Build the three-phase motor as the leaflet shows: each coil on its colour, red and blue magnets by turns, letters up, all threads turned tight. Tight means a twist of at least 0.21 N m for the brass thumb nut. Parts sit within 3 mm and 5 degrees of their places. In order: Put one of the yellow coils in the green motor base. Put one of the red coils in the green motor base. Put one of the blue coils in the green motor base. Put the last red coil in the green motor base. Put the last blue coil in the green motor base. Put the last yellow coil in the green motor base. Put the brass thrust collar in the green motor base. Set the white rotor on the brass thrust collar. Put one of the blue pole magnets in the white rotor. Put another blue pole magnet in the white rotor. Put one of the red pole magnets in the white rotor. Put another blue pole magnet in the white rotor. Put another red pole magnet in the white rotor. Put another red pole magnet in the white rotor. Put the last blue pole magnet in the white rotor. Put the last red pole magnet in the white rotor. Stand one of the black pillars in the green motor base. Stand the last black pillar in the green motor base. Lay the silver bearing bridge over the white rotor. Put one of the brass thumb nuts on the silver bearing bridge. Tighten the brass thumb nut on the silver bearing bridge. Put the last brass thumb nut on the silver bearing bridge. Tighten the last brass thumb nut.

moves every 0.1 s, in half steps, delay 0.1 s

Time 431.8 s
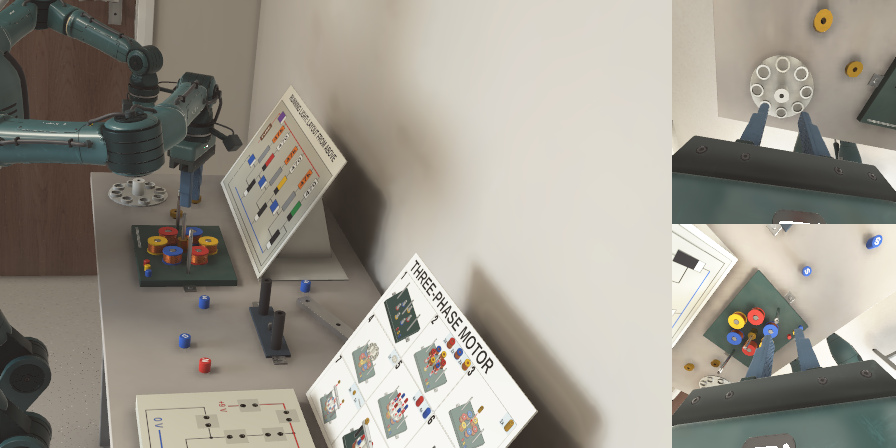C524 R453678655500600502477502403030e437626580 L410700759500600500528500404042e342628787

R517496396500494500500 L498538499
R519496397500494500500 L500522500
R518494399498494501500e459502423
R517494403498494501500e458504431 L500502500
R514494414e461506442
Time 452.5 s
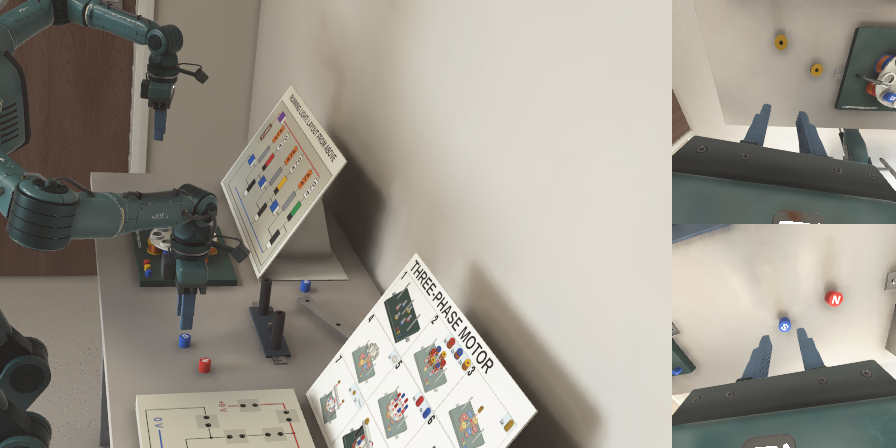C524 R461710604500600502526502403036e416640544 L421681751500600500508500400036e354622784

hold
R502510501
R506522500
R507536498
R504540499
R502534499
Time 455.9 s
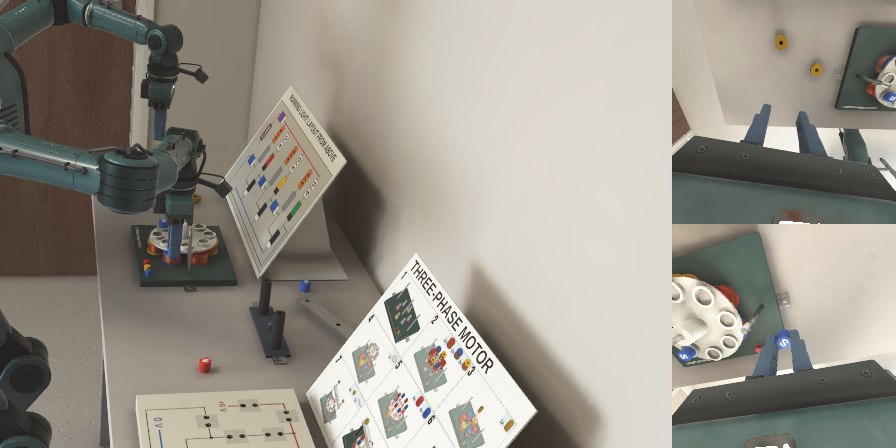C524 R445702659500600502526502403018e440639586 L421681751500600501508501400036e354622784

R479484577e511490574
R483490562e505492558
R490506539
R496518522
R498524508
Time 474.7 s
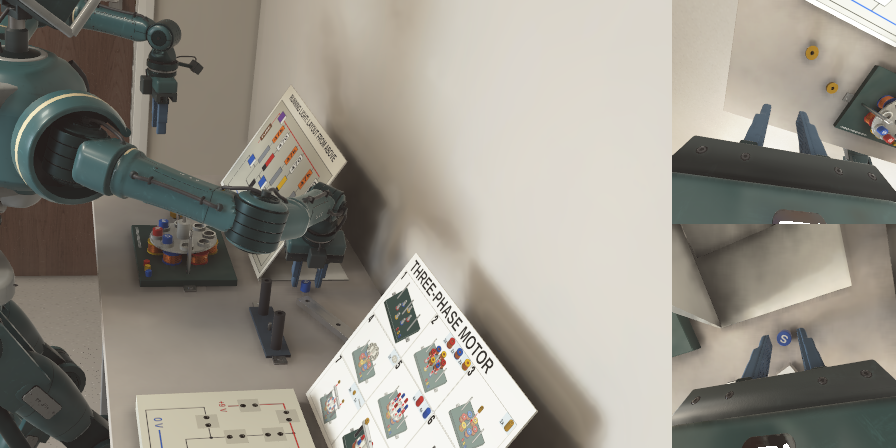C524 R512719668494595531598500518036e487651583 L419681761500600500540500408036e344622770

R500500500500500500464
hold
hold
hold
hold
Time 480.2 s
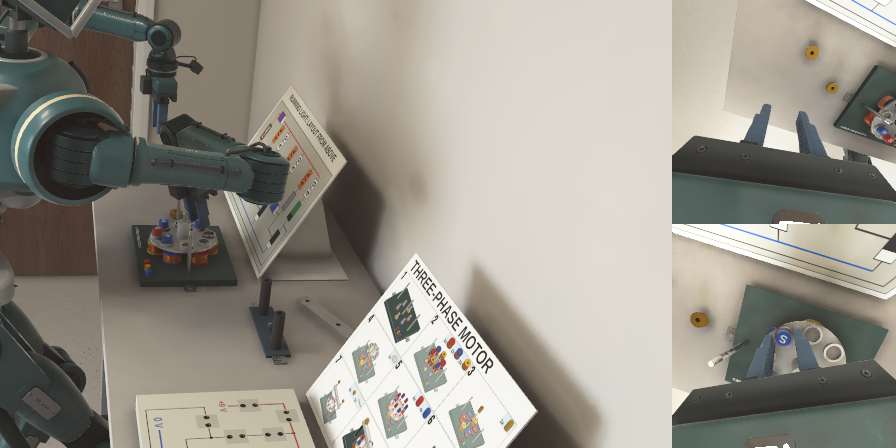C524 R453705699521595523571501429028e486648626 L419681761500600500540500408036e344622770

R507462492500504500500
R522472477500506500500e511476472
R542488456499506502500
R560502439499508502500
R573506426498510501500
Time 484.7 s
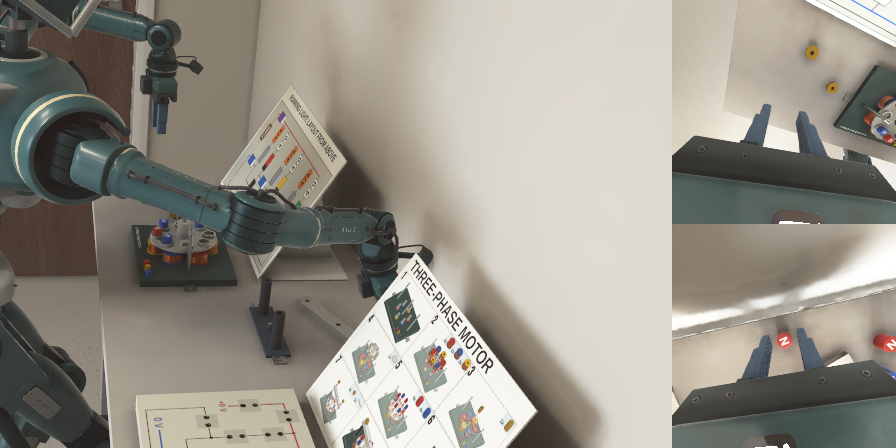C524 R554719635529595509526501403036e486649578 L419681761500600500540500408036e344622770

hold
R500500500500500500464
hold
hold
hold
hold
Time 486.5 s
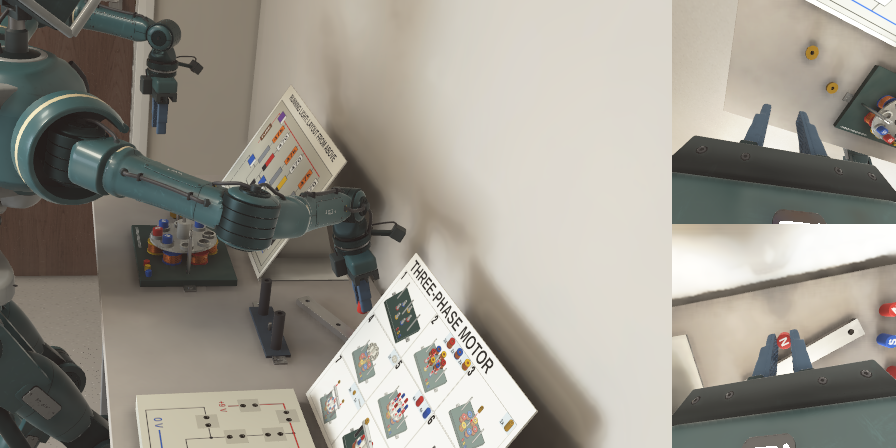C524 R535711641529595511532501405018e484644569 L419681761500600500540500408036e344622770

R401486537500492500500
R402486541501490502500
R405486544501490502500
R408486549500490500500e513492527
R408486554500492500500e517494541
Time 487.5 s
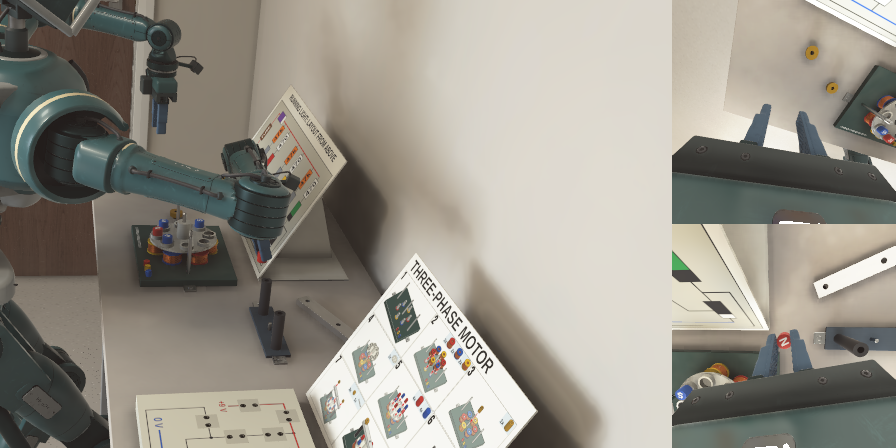C524 R486703667527595515548501412018e489644588 L419681761500600501540501408036e344622770

R425486573500490500500e510496597
R428486572500490500500e504496597
R431486569502492501500
R440488559502492501500
R452494548500494500500
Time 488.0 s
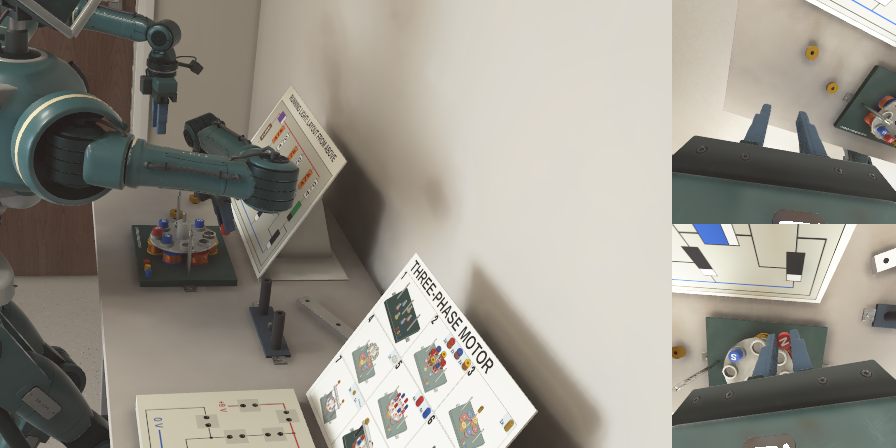C524 R466700686526595518554501416018e489644613 L419681761500600501540501408036e344622770

R469508532500496500500
R484520518502496501500
R494524505
R498522501
R500514500
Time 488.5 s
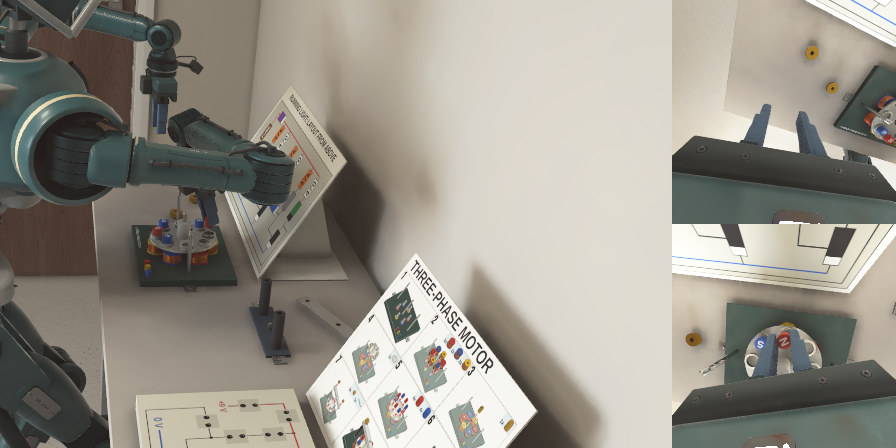C524 R460703692525595519557501418018e488647619 L419681761500600501540501408036e344622770

hold
hold
hold
R500502500
R500504500498500499500
R501508498
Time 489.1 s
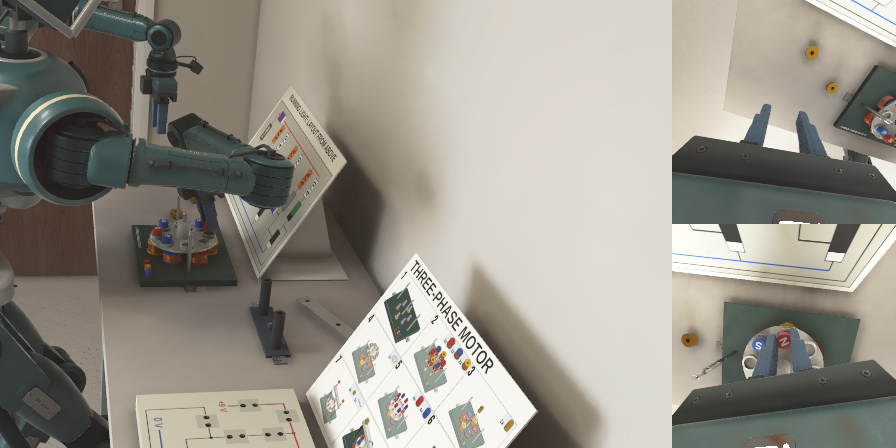C524 R460704692525595519557501418018e488647619 L419681761500600500540500408036e344622770

R498508499
R500508500
R500508500
R500510500
R500510500
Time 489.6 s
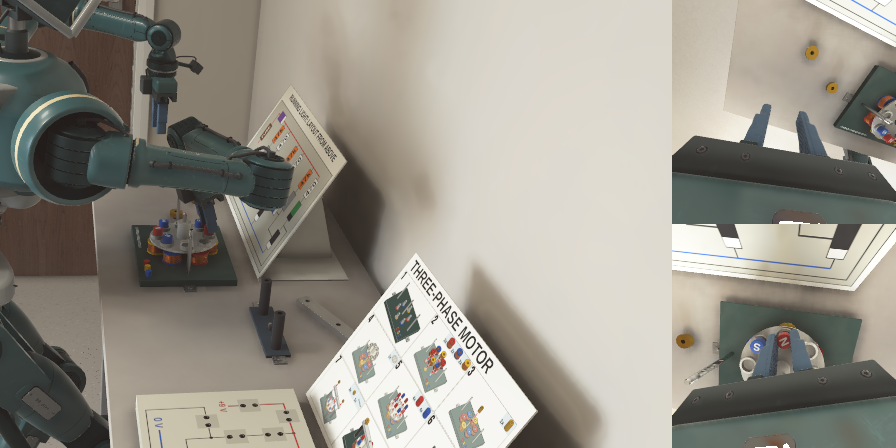C524 R460707692525595518557500418018e488648619 L419681761500600500540500408036e344622770

R500506500
hold
hold
R500502500500500500510
hold
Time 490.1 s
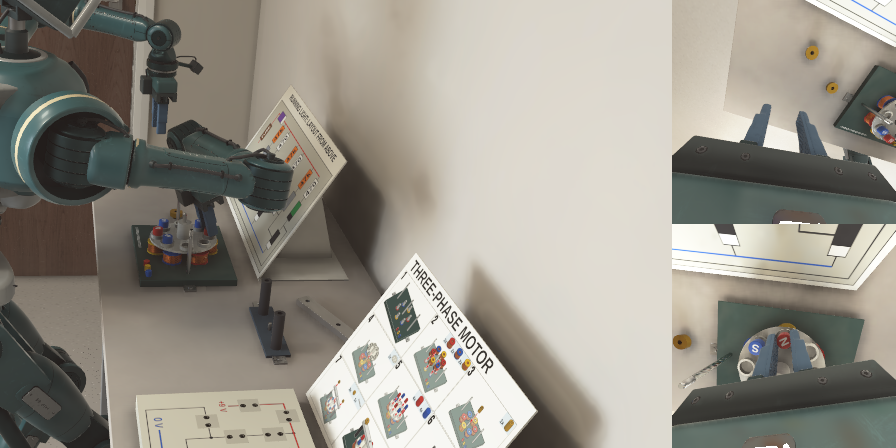C524 R460708692525595518557500418018e487649619 L419681761500600500540500408036e344622770

hold
hold
R500496500
R500484500
R501470498500504500500
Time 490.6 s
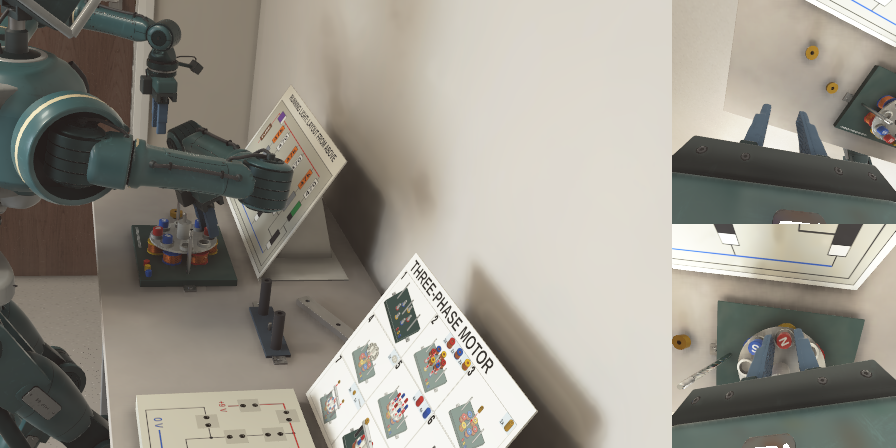C524 R460707692525595518557500418028e488648619 L419681761500600500540500408036e344622770

R504454495500514500500e501474502
R508446488500522500500e502470501
R522460469500526500500e507476477
R537482446499530502500e512488447
R551494430500534500500
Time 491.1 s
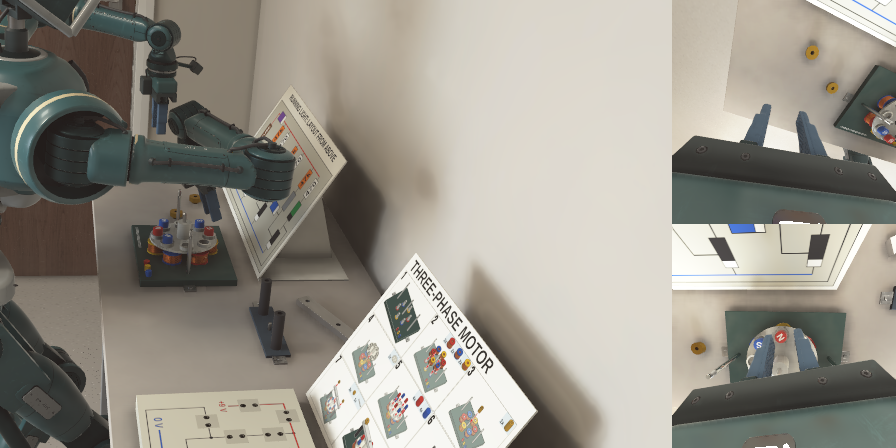C524 R463697687528595514543501410028e489643614 L419681761500600500540500408036e344623770

R554500420500538500500
R557500417500538500500
R557502415500538500500
R557502417498538499500e492494416
R555502416498540499500e488490423
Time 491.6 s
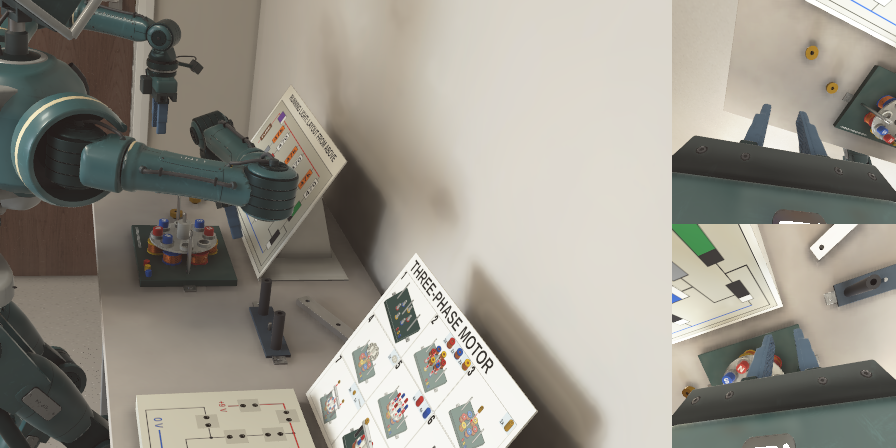C524 R478697665530595504510501400028e490643591 L419681761500600500540500408036e344622770

R555504416498540499500
R555504416499538502508
R556498419500538500500
R554502418498538499500
R554502418498538499500
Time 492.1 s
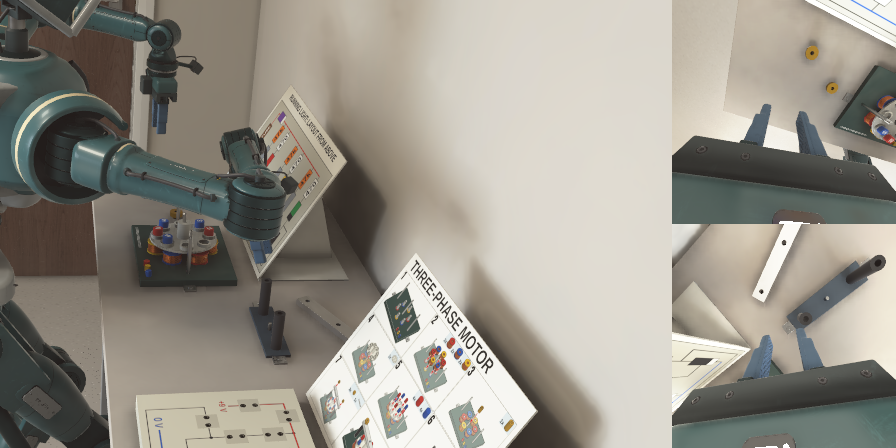C524 R493697643529595493474501403036e484642571 L419681761500600500540500408036e344622770

R555502416500538500500
R555502416500538500500
R554502418500538500500
R554502418498538499500
R552502418498538499500
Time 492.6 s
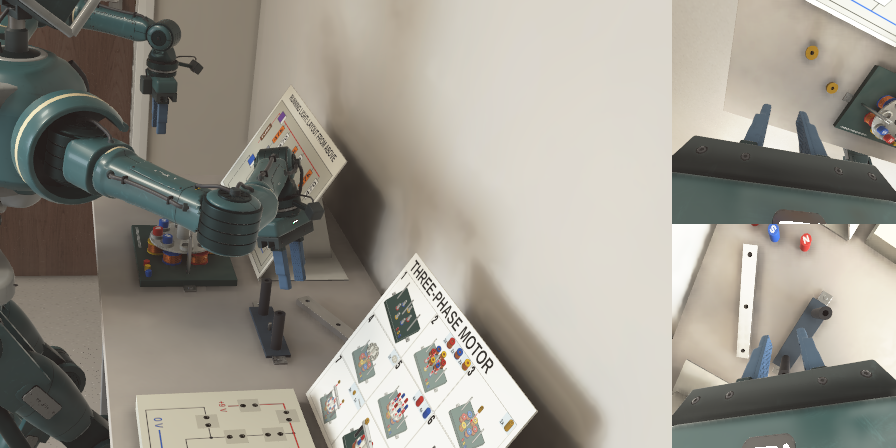C524 R509698621524596483442501419036e477641557 L419681761500600500540500408036e344622770

R552502418498540499500
R554500420500540500500
R554500420500538500500
R551502421498536499500e490492484
R546510430498534499500
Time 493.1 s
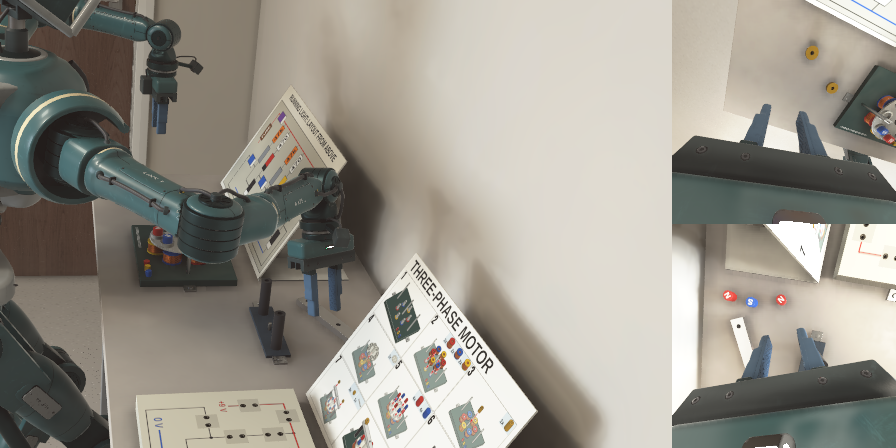C524 R523698600516596475417500444036e472640551 L419681761500600500540500408036e344622770

R538520445500530500500
R521542467500526500500
R508554486499524498500
R501548496499518498500
R499532498500510500500
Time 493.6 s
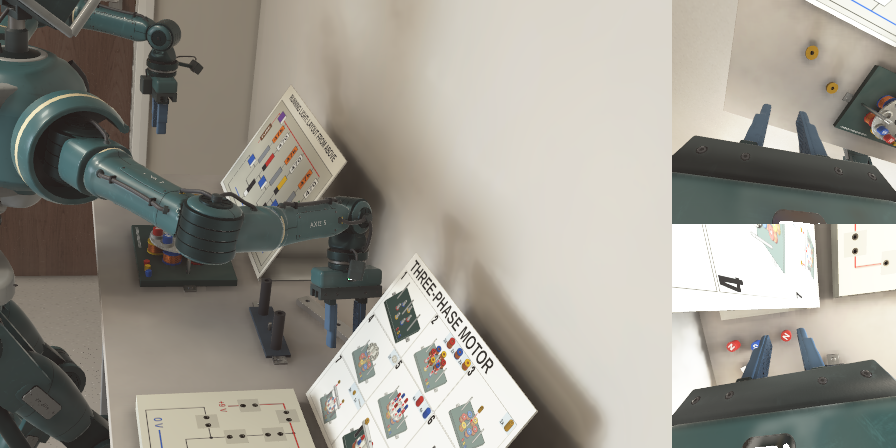C524 R530707589509595472405500468036e473642552 L419681761500600500540500408036e344622770

R498514499500504500500
R499504502
hold
hold
R501510504
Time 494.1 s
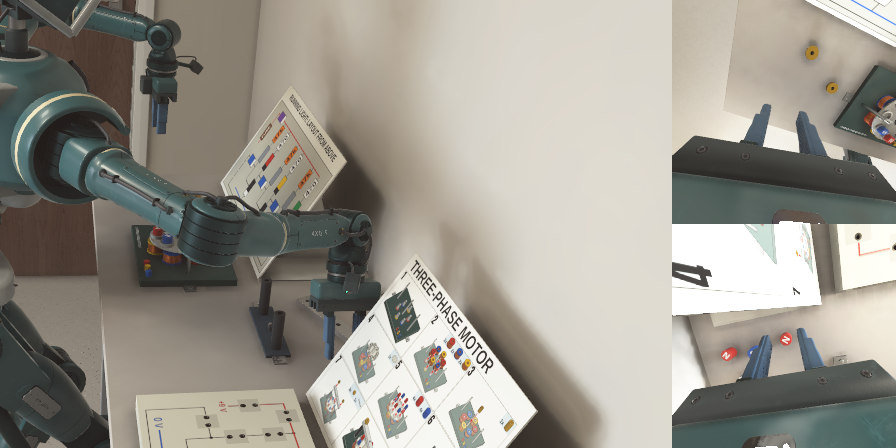C524 R530710589509595471404500471036e473643553 L419681761500600500540500408036e344622770

R500522508
R499534510
R500540508
R499534504
R499522502
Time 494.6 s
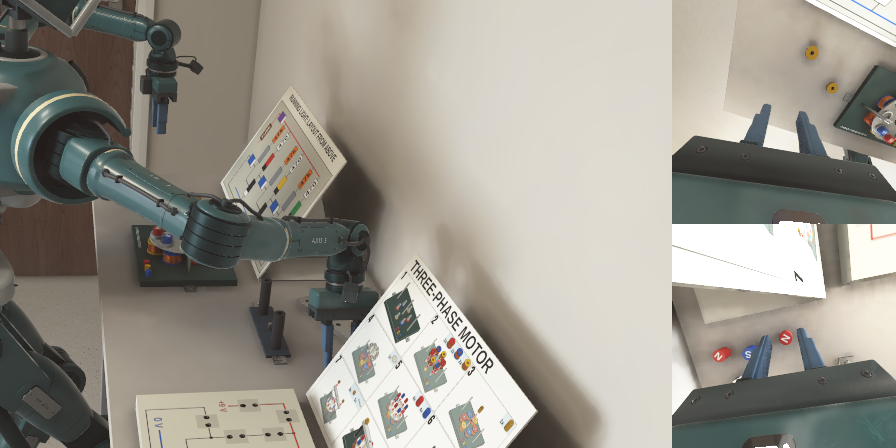C524 R530718591508595471404500471036e475645555 L419681761500600500540500408036e344622770

R500510500
hold
hold
R500500500500500500464
hold
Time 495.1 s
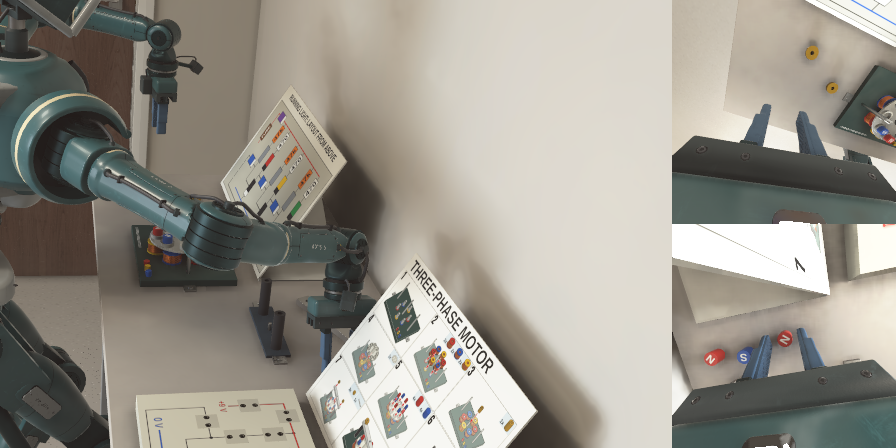C524 R530720591509595471404500471033e475645555 L419681761500600500540500408036e344622770

hold
hold
hold
hold
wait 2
R500486500500498500500
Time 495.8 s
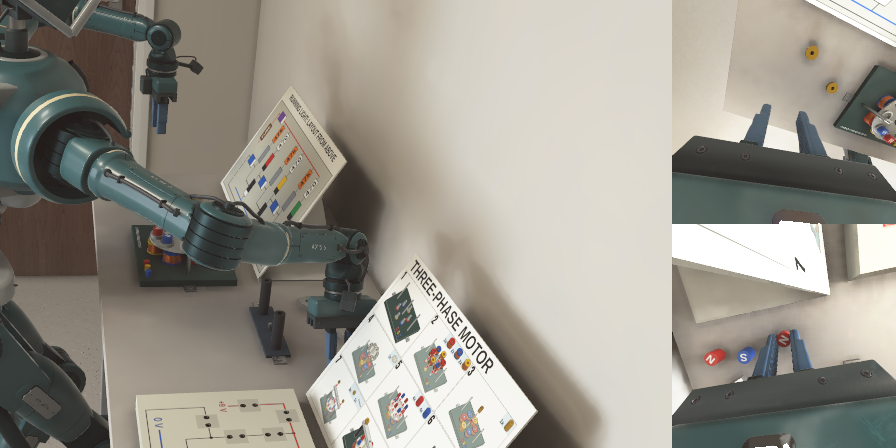C524 R530720591509595471404500471018e475645555 L419681761500600500540500408036e344622770

R500468500500492500500
R502438501500484500500
R499418504500478500500
R488418519500476500500
R474432536500476500500
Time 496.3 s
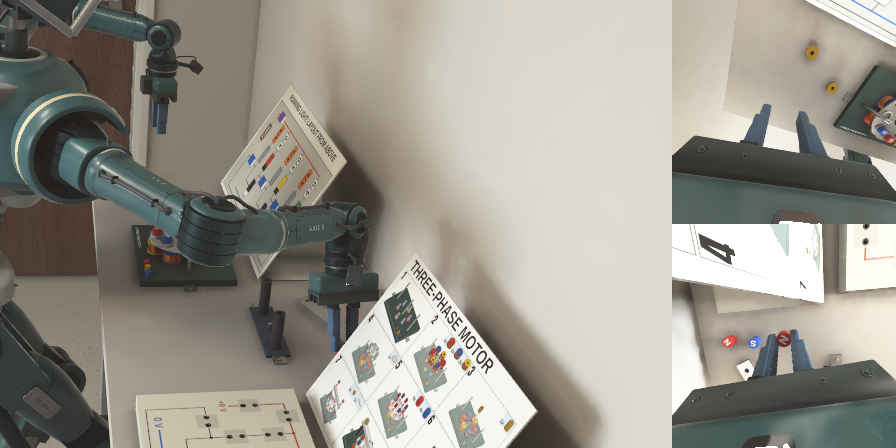C524 R529704593513595473410500456018e473642551 L419681761500600501540500408036e344622770

R457456558500474500500e502486499
R442476574500470500500
R435488585499470502500
R434492587499470502500
R433492588502470501500
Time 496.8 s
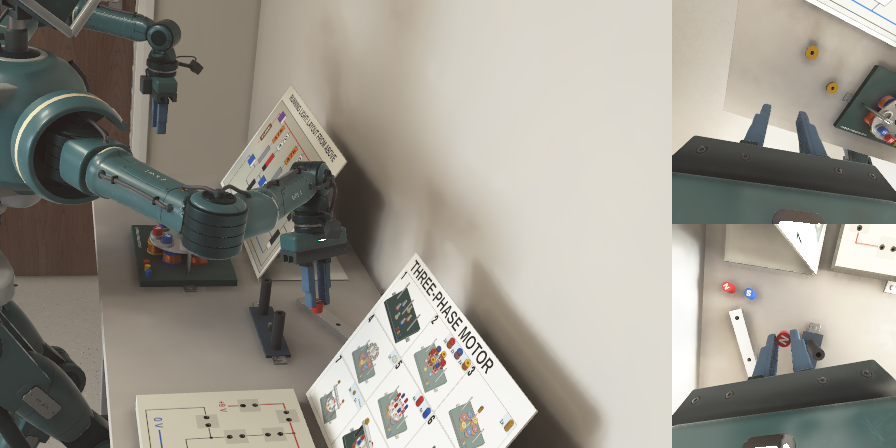C524 R514696612520595477425500434018e475640555 L419681761500600500540500408036e344622770

R431492588502468501500
R433492588502468501500e532498552
R434492587500470500500e534498559
R434490587500470500500e535500569
R433492588500470500500e536498576
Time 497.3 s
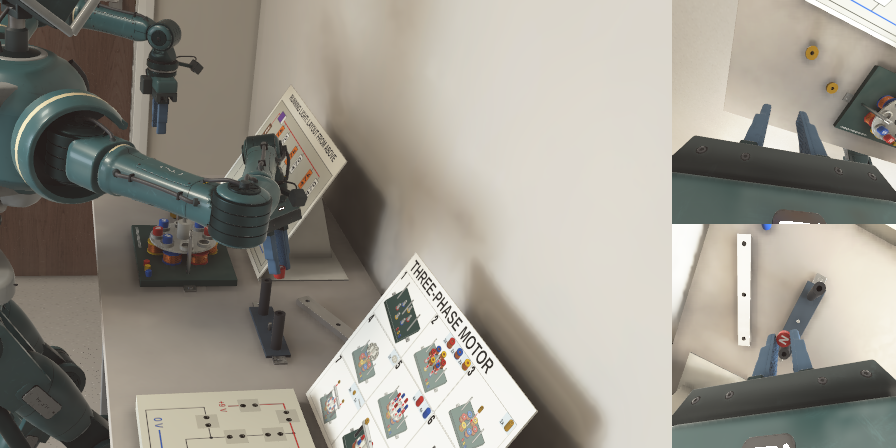C524 R495694636526595484447501415018e484641569 L419681761500600501540501408036e344622770

R434492587500470500500
R434490587502468501500
R433490588501468502500
R433492588500470500500
R433492588500470500500e512482604
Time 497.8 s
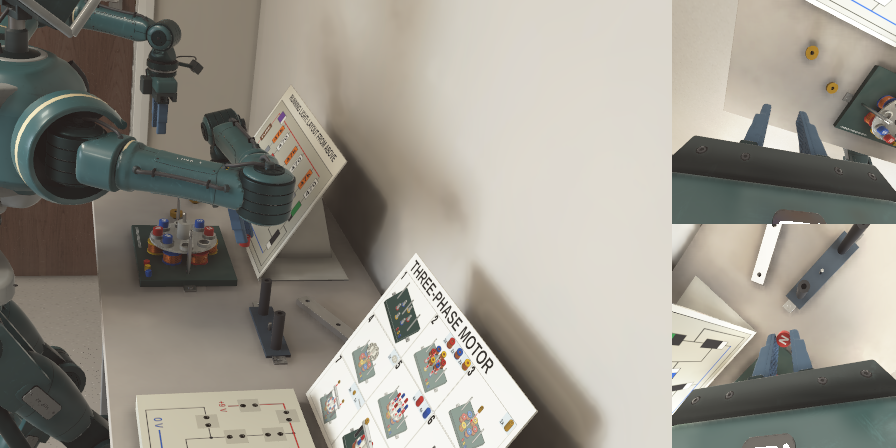C524 R477692659530595492473500404018e490641594 L419681761500600501540501408036e344622770

R433492588502468501500e502470603
R433490588502468501500e494476603
R431490588502470501500e484488606
R431492588500470500500e479494602
R433490588500470500500e472492598
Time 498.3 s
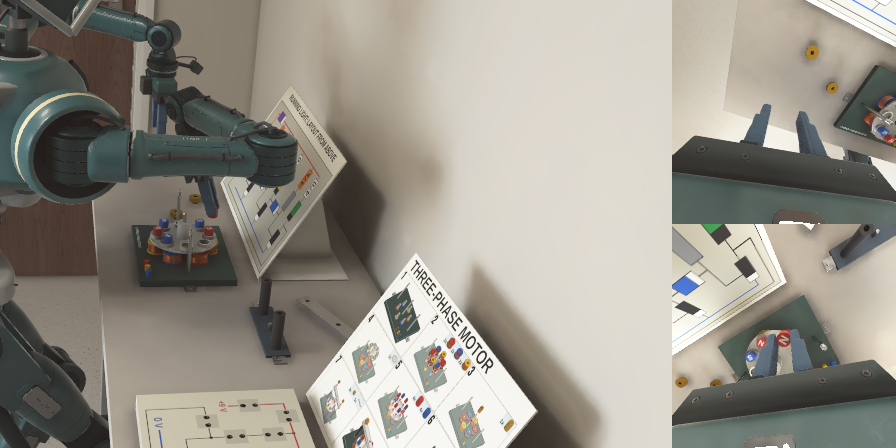C524 R458689682531595501501501400018e487636623 L419681761500600501540501408036e344622770

R437492583502470501500
R441500576502472501500
R455522558502476501500
R470544537500478500500
R486560519500480500500
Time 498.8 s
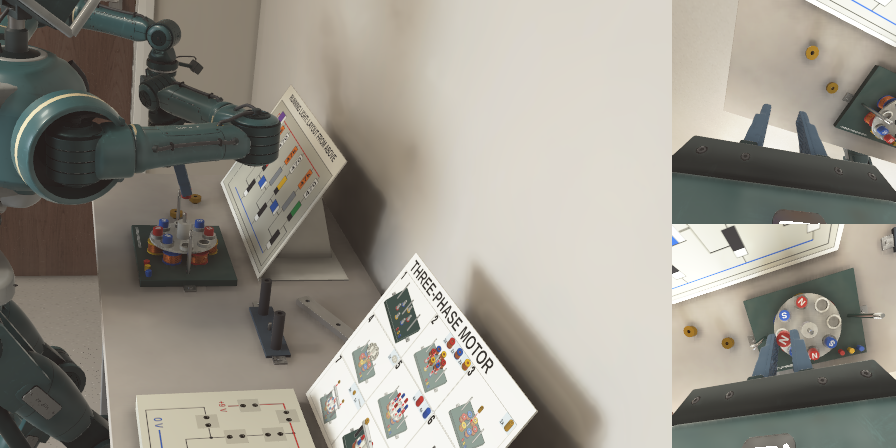C524 R444693699530595508525501403018e480638640 L419681761500600501540500408036e344622770

R496564507502482501500
R500552500502488501500
R501532498500494500500
R500514500
hold
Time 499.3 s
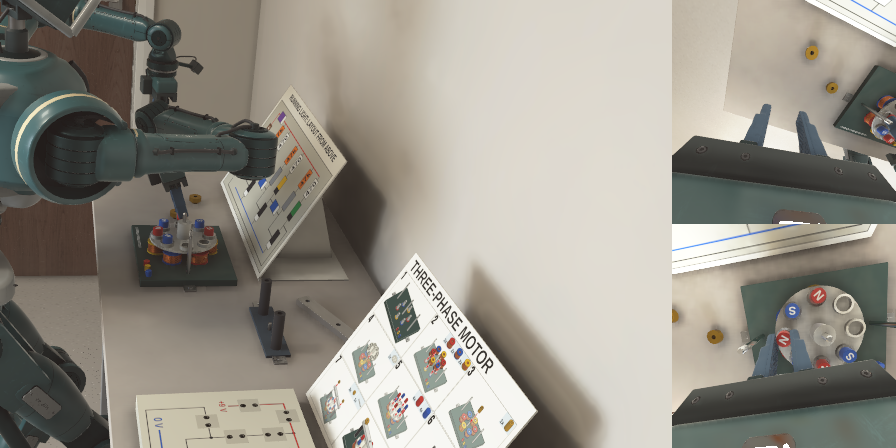C524 R443704700529595511534501406018e479644640 L419681761500600500540500408036e344622770

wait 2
R499500498
R499502498e503494497
R499504498
hold
R498504501
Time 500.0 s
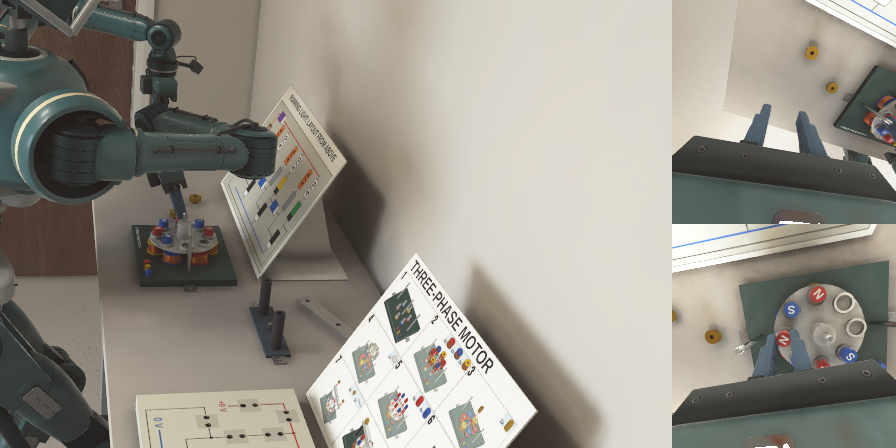C524 R443705700529595511534501406018e479643640 L419681761500600500540500408036e344622770

R499506502
R500510500
R501510498
R501508498
R500508500
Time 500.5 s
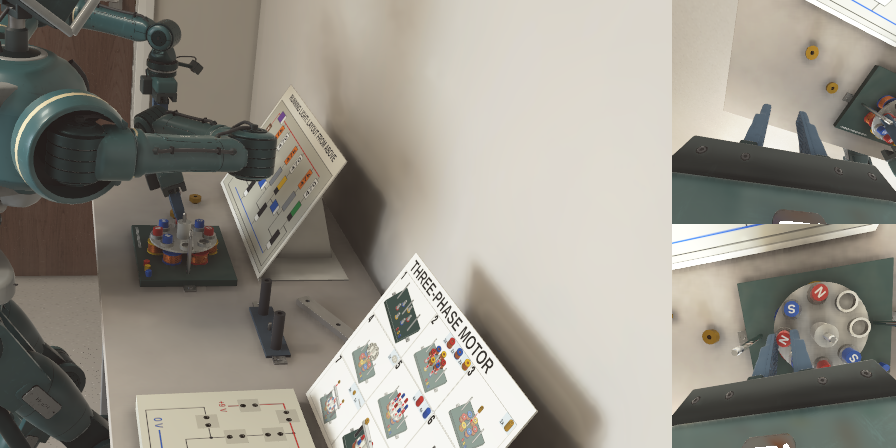C524 R443707700529595511534501406018e479645640 L419681761500600500540500408036e344622770

R500506500
R500504500
hold
hold
R500502500501500502510
hold
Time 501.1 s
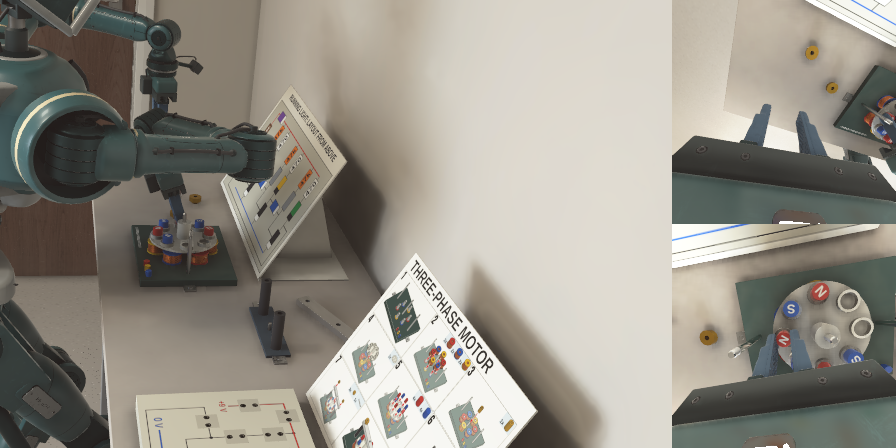C524 R443708700529595511534501406018e479645640 L419681761500600500540500408036e344622770

R500500500500500500500
hold
R500492500
R500480500
R500456500500508500500
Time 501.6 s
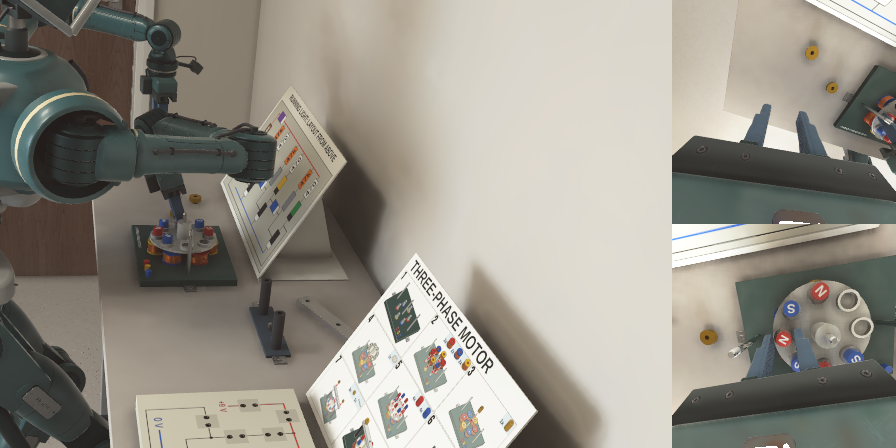C524 R443707700528595512534501406028e479644640 L419681761500600500540500408036e344622770

R502432499500518500500
R509426490500522500500e504460499
R522436477500522500500e510462482
R540460458500524500500e521478458
R558486440500528500500e530496436
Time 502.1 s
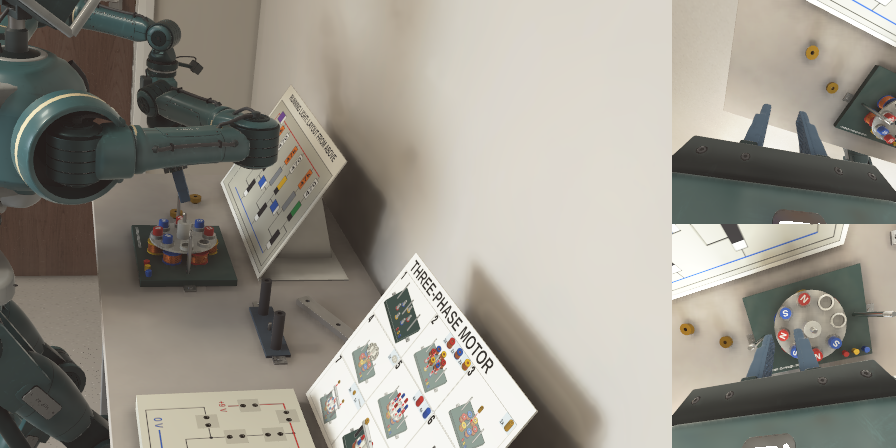C524 R446691697530595507518502402028e482636636 L419681761500600500540500408036e344622770

R571504425498530499500e533504418
R574510420498532501500e529506411
R574512420499532502500e526506401
R574510420500532500500e519506401
R575510418498532499500e511500401
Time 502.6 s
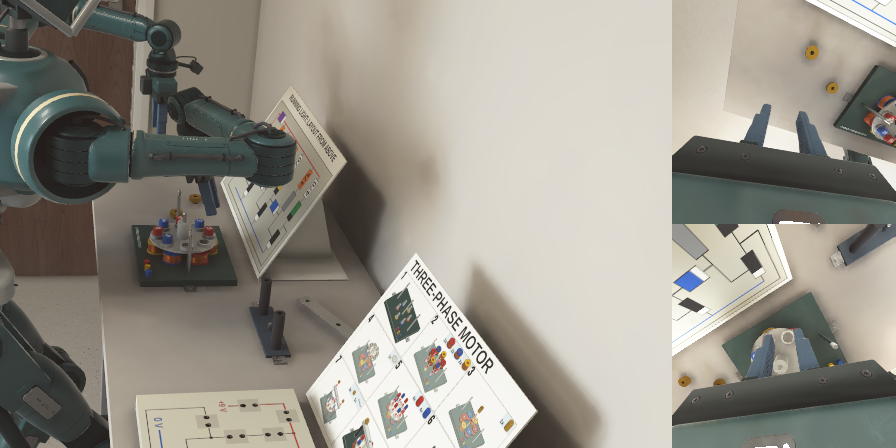C524 R466692677529596499490502401028e490638611 L419681761500600500540500408036e344622770

R575510418498532499500
R574510420498532499500
R574510420500532500500
R574510420500532500508
R576510421498532499500
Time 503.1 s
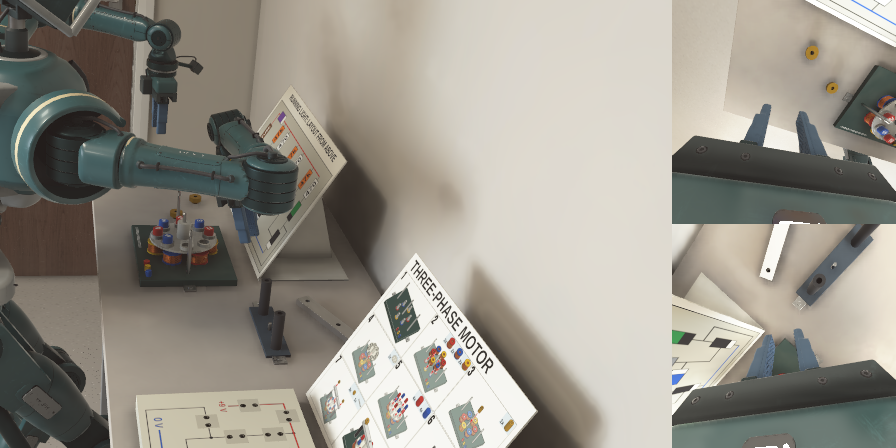C524 R486695656527596490461501408029e489639586 L419681761500600500540500408036e344622770

R574510420498532499500
R574510420500534500500e479496437
R574510420500532500500
R574508422498532499500
R574510422498532499500
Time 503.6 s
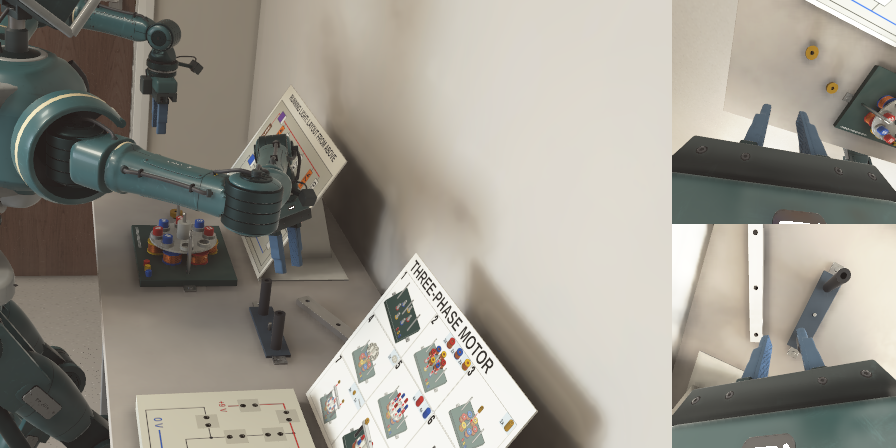C524 R507697634523596481435501424036e484639569 L419681761500600500540500408036e344622770

R574510422500532500500
R574510420500532500500
R574510420498532499500
R574510422498532499500e493496488
R574510422500532500500
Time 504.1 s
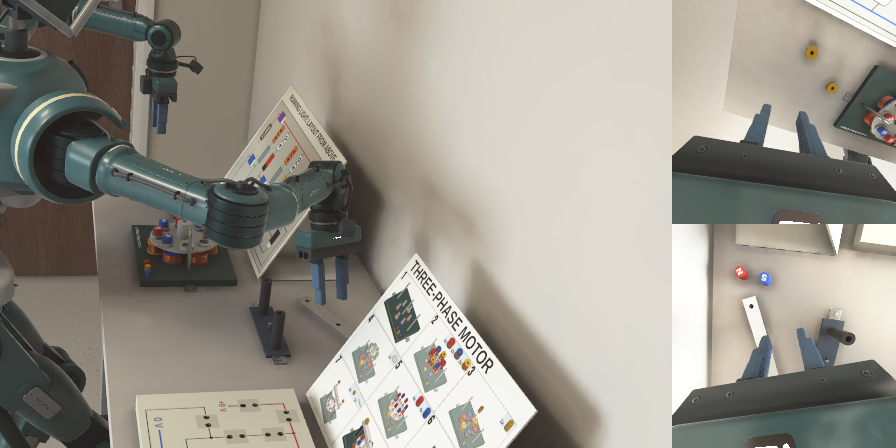C524 R527700613515596475416499446036e480640563 L419681761500600500540500408036e344622770

R568508429500528500500
R558510438498524499500
R544520457499522498500
R525536474499518498500
R510540488500514500500
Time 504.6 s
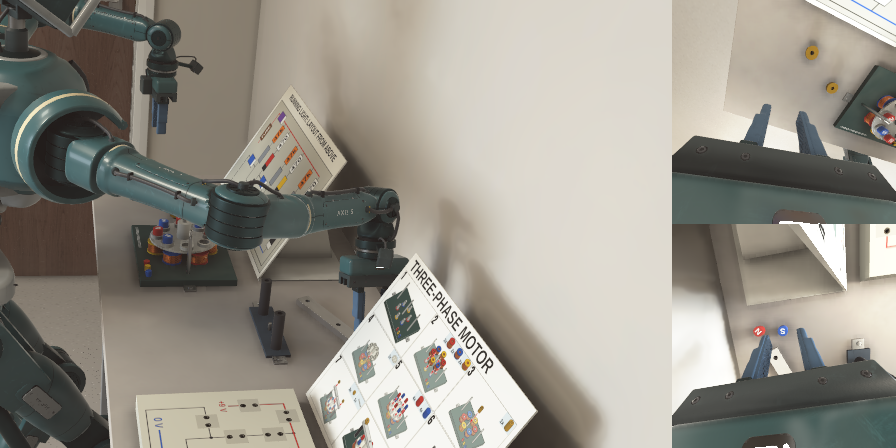C524 R543704597509596472405499469036e481642565 L419681761500600500540500408036e344622770

R503534497500508500500
R500520500
R500510500
hold
R500500500500502500500
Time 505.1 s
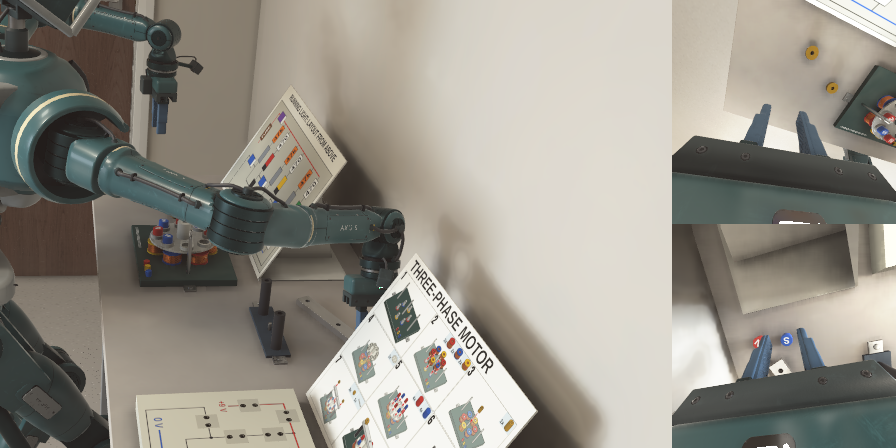C524 R543711596507596471404499473036e482643566 L419681761500600500540500408036e344622770

hold
hold
R498510506
R499520510
R499532510
